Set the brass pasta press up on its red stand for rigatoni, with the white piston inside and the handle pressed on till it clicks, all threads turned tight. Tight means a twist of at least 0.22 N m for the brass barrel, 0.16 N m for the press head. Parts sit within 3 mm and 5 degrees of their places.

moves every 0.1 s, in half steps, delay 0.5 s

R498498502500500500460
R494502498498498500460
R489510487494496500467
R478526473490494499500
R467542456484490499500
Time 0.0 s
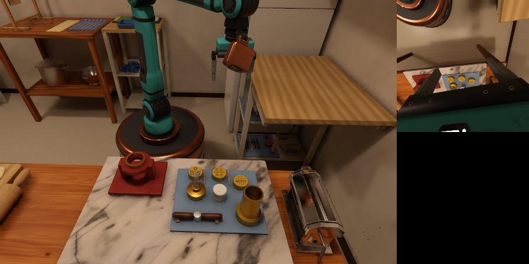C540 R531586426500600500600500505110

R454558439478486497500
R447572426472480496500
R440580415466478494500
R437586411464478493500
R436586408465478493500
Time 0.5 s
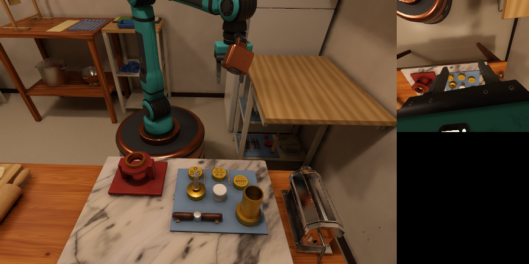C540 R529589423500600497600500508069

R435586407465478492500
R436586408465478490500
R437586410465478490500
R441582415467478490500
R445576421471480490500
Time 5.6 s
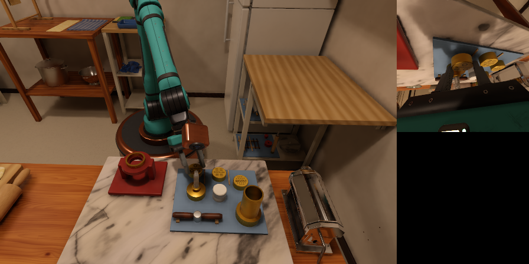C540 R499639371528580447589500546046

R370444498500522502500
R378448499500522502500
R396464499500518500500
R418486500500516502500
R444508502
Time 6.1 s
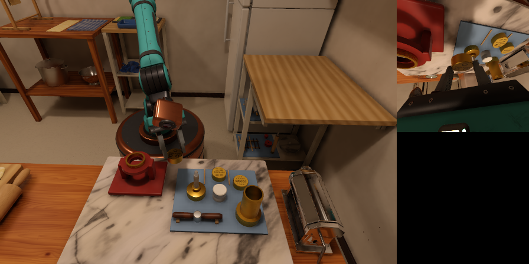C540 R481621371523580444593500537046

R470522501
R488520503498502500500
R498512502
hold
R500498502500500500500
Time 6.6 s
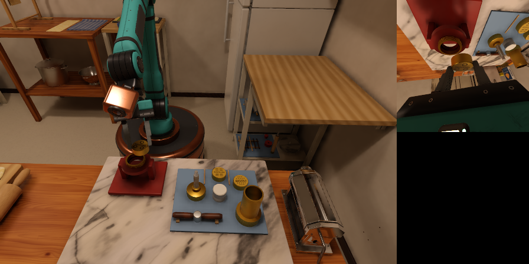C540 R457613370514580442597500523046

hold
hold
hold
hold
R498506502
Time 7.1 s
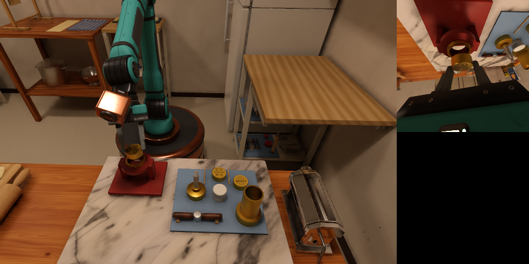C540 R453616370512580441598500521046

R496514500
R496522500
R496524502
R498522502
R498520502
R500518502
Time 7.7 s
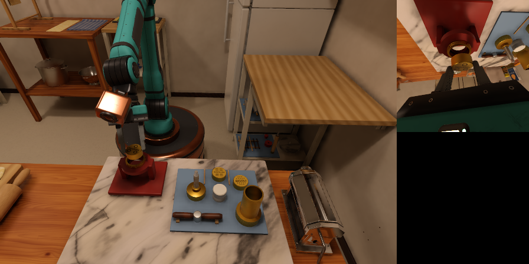C540 R453617370512580441598500521046

R500516502
hold
R500502502
hold
hold
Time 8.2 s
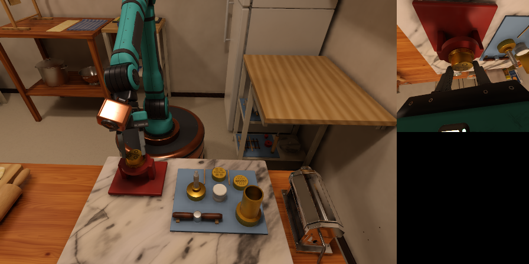C540 R452622370512580441598500521046

R500498502500500500516
hold
hold
hold
R500492502
R500480502
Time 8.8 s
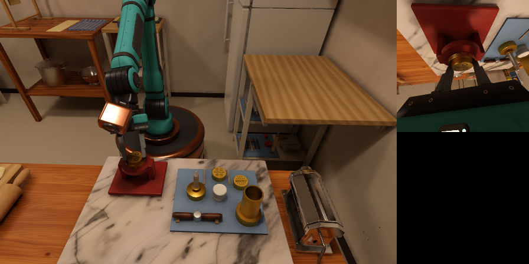C540 R452624370512580441598500521046

R512466499
R534458493500502500500
R565460487498504500500
R595466479498506500500
R618474474498506500500
R630478471498506500500
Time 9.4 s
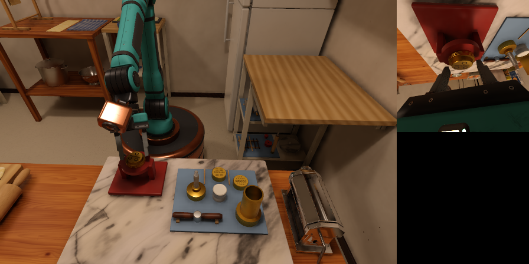C540 R452623370512580441598500521062

R634480472498506498500
R632480472496506498500
R632480473498506498500
R631480471498506498500
R631488472498506498500
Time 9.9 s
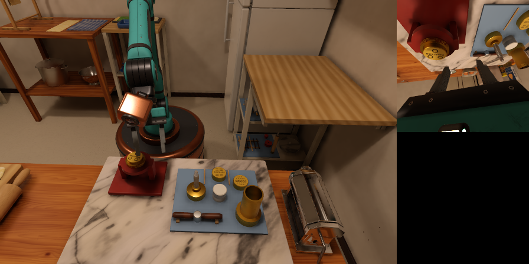C540 R469616366510580441598501517062

R631500472496506499500
R612524476498506498500
R582552483498504498500
R547572491
R520574498
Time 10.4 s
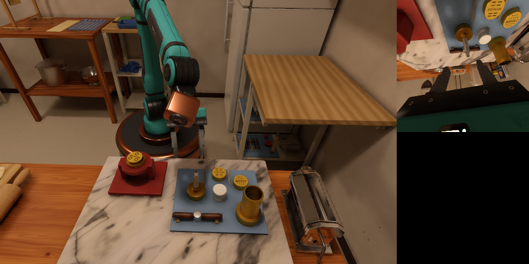C540 R497612359507579439599501512062

R504562501
R498546502
R498530502
R498514502
hold
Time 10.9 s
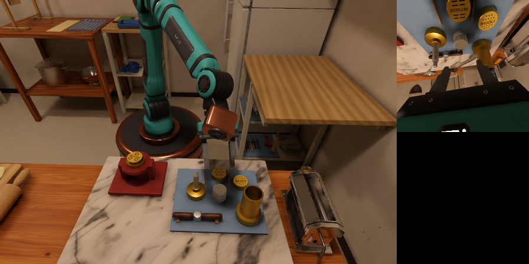C540 R517621355505578438600501509062

hold
hold
hold
hold
hold
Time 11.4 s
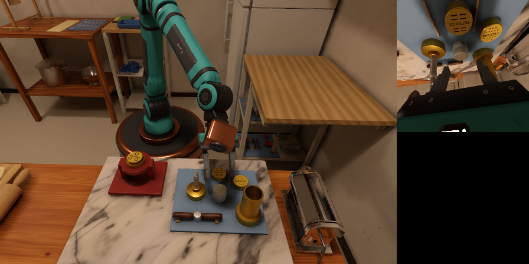C540 R517630355506578437600500509062

R496496501
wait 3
R497510496500500500492
R498524488
R498542480
R499552474
R499548478
R501536484
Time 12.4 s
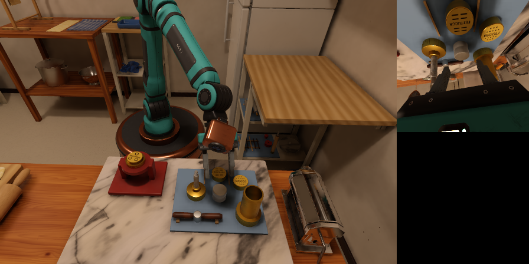C540 R517630355506578437600500509062

R500520492
hold
hold
hold
R498498500500500500460
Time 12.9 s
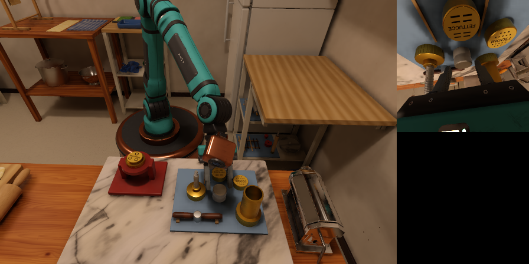C540 R517639350505578438600500509054

R498498500500500500460
R498498500500500500460
R498496502500500500490
R498494502500500500490
R498484502500500500490
R498470502
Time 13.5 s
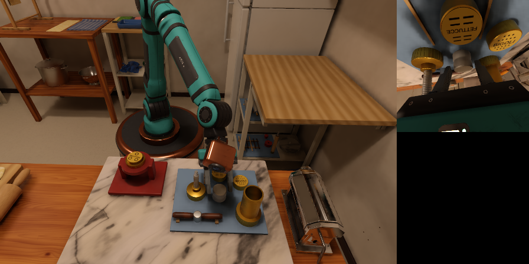C540 R517641349505578438600500509044

R498444502
R498420500
R498392500
R496374501
R485364505498502500500
R468368511498506500500
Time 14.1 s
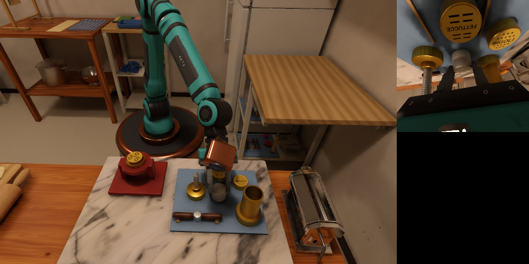C540 R517639349505578438600501509041

R435396522500510498500
R403428532500514500500
R380466539500518500500
R368494542500520500500
R365512543500520500500
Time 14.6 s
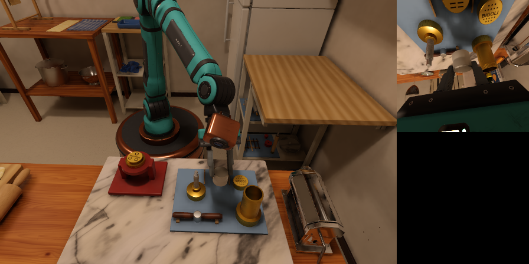C540 R516618349505578438600501509041

R363518543500520500500
R363518545501520502500
R367520544501520502500
R376520540501520502500
R387518537501518502500
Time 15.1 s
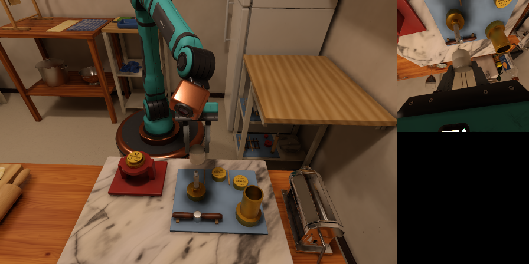C540 R497604355499578437600500499041

R405514532501516502500
R420510528498512501500
R441508521498510501500
R458506515
R477502509501504502500
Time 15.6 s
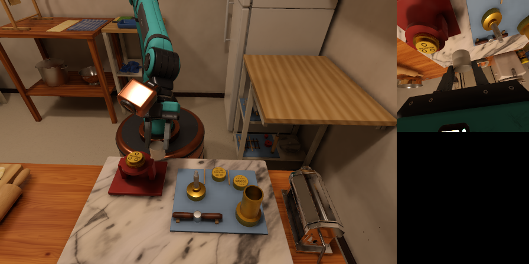C540 R469608364491578438599500485041

R490500506
hold
hold
hold
hold
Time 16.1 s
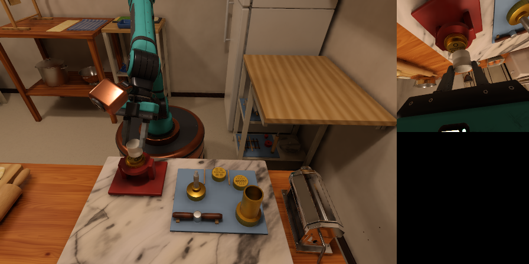C540 R453611369485578439597500476041

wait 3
R501498502
hold
hold
R501508502
R501518502
R501524502
R500520500
R499512503
hold
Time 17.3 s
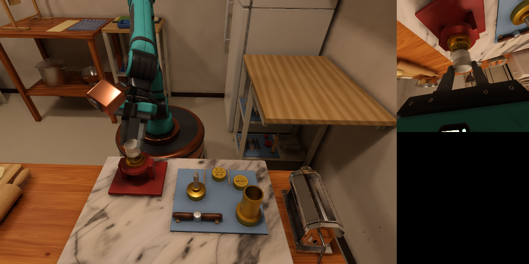C540 R452612370484578439597501476041

R499500503
hold
hold
R500500500500500500530
hold
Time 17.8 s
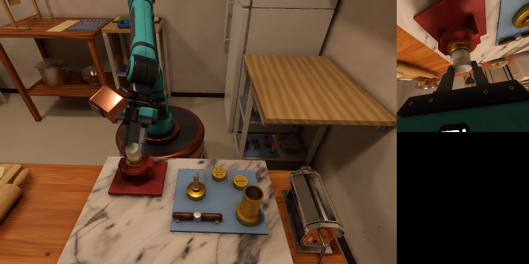C540 R452616370484578439597501476041

hold
hold
R499490503
R499476503
R503454501500496500500
R512430497502492499500
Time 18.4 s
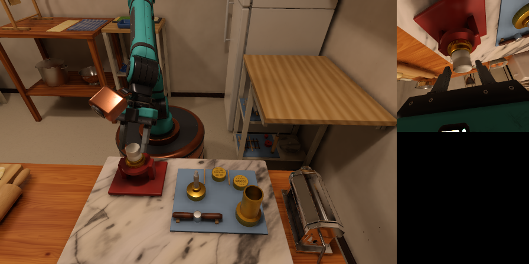C540 R452616370484578439597500476069

R540430485508474498500
R580454470517450497500
R614484455524428499500
R635506449527416502500
R639516448528410505500
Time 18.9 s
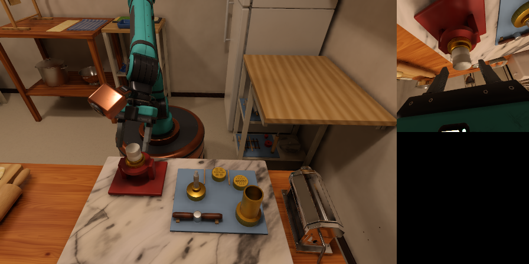C540 R452613370485578439597501476071

R639520451529410506500
R635520452528408510500
R634520452526410515500
R632520451524410516500
R631520451521410520500
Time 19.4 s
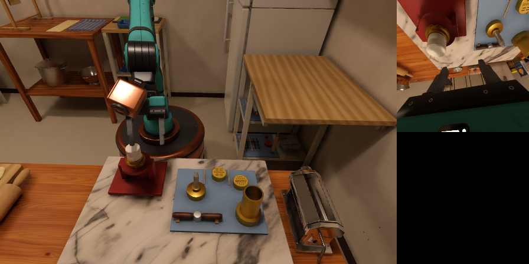C540 R468605363505585448599501512071

R627520451518410523500
R623520450514410525500
R618520451511414524500
R610518452508418523500
R597514456503428522500
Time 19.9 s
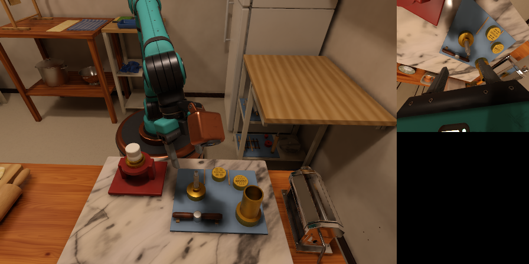C540 R497610352521595476571502570071

R580510462501440518500
R560508470499454514500
R543504478500468510500
R528502487499480506500
R513500494499490504500
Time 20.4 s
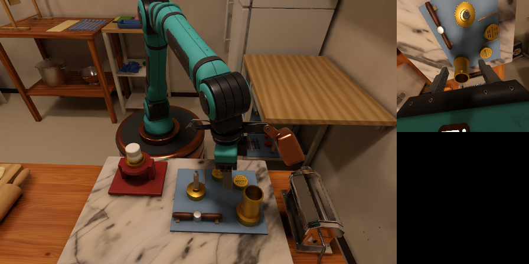C540 R523614341511599498513501599071

hold
hold
hold
hold
hold
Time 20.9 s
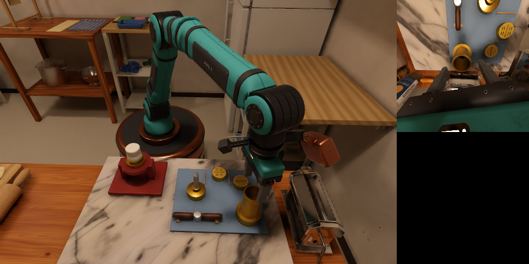C540 R536616335501600500479500598071

hold
R498496502
R496494501
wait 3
R498508502
R496518501
R496538501
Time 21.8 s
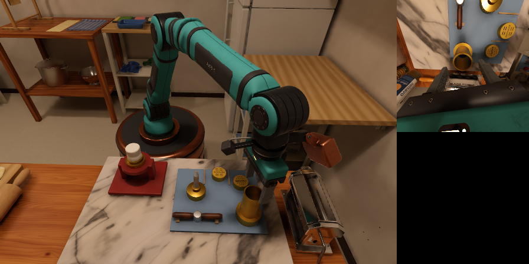C540 R537616335500600500478500598071

R496550501
R496556501
R496552501
R498540502
R498528502
R500516502
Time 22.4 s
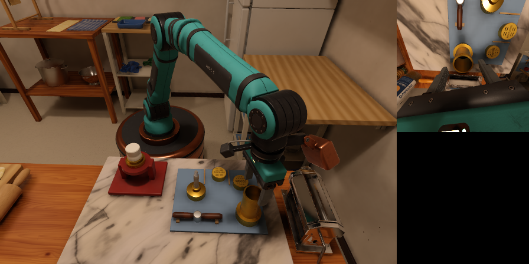C540 R536619334500600500478500598071

hold
hold
hold
R498496502500500500460
R498496502500500500460
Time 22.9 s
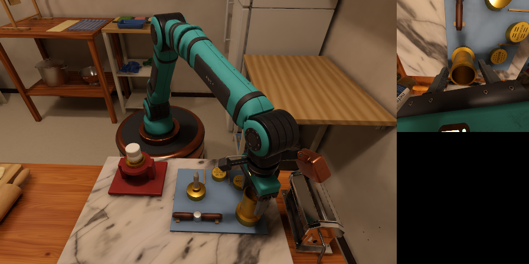C540 R536630334500600500478500598071

R498496502500500500460
R498496502500500500490
R498494502500500500490
R498482502500500500490
R498466502
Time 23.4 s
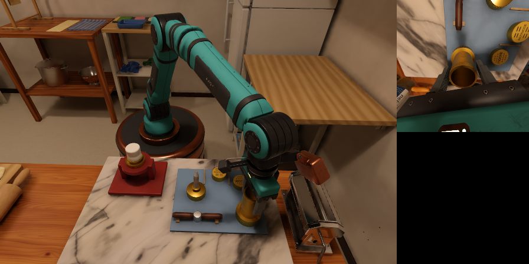C540 R536631334500600500478500598050

R498434502
R495406505498498500500
R483378511498492500500
R465368517500486500500
R433378529500474498500
R406400541501464498500
R384430550500456500500
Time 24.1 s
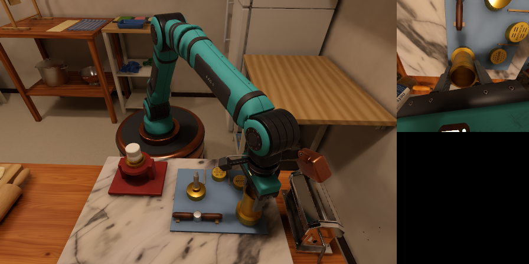C540 R536627334500600500478500598051

R372448557500450500500
R368462559500448500500
R366466561500448500500
R367466561500448500500
R365466560502448501500
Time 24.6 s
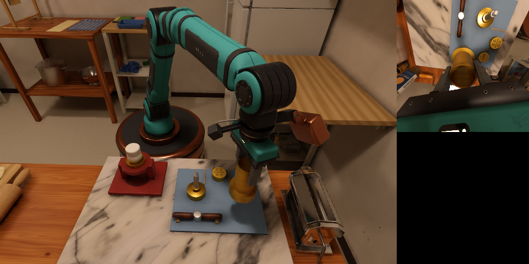C540 R527604338500600500465500594051

R366466559501446501500
R365468558501446501500
R366468559498446501500
R366468559498448501500
R374468557500452500500
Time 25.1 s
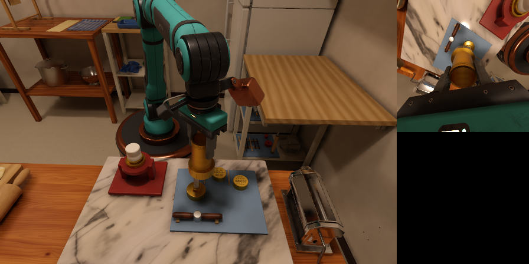C540 R500596350501600500433501574051

R383474552501456502500
R407490542501464502500
R430508532501472502500
R460520520
R482524510500492502500
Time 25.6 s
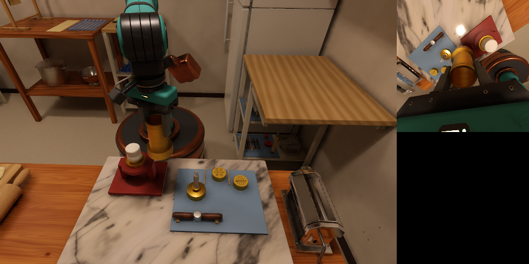C540 R471590362501600500409501542051

R494516503
hold
hold
hold
hold
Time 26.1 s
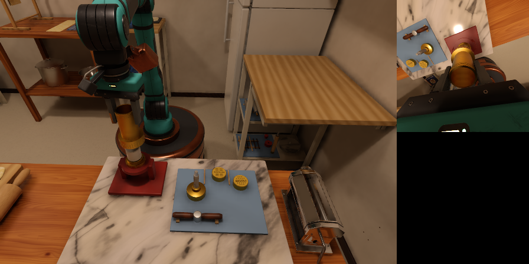C540 R453590371501600500402501518051

hold
hold
hold
hold
R503496504
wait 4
R498504502
R498514502
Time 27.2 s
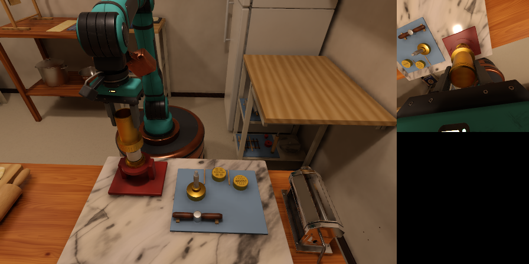C540 R452593371500600500401500517051

R500528500
R500534500
R500534502
R500530502
R500528502
R500530502
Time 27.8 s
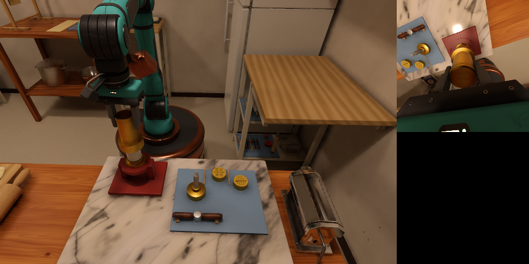C540 R452594371500600500401500517051

R500528502
R498524502
R498518502
R500514502
R500506502500502498500
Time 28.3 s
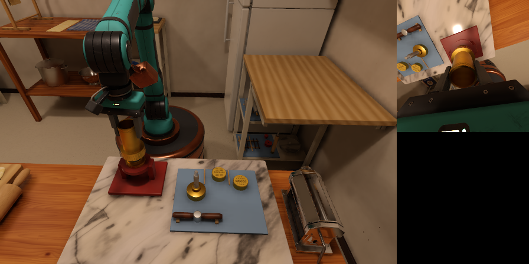C540 R452602371500600500401500517051

R500498502500512500500
R500498502500550500500
R500498502500592500500
R501498502500622500500
R499498503500632500500
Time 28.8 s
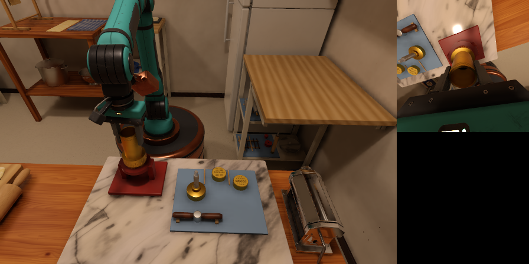C540 R452609371500600500401500517051

R499498503500636500500
R500498503500636500500
R501498503500636500500
R501498503500636500500
R502498502500636500500
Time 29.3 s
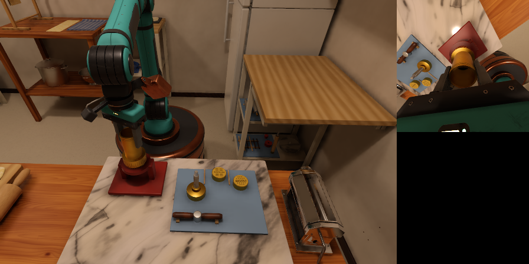C540 R452609371500600500418500557051

R502498502500638500500
R500498502500638500500
R501498502500636500500
R501498502500636500500
R502498501500636500500
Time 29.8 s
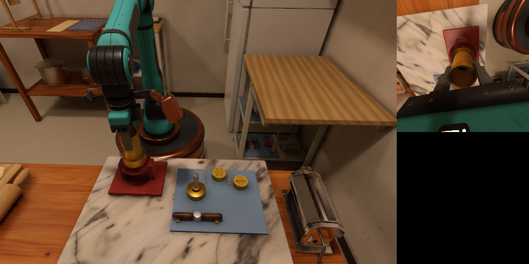C540 R452609371500600500504500600051

R502498501500636500500
R502498501500636500500
R500498500500636500500
R500498500500638500500
R500498500500638500500
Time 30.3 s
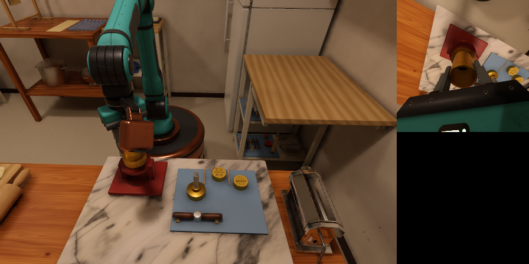C540 R452609371500600500587500549051

R500498500500638500500
R500498500500636500500
R500498500500636500500
R500498500500636500500
R500498500500636500500
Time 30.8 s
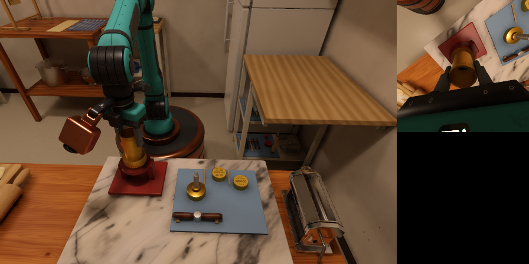C540 R452609371500600500588500452051

R500498502500636500500
R498498502500636500500
R499498503500638500500
R498498501500638500500
R499498501500616500500
